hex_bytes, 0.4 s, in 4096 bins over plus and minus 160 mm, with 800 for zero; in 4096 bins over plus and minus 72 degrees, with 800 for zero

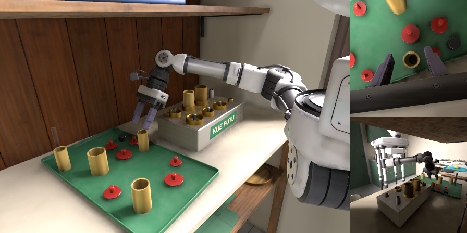R -125 311 677, -41 84 -36, -66 0 75, 57. Base. Camera 420, -1 40 92, 100 3 0

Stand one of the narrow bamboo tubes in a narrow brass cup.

6D08009DB8008008007B6800800800
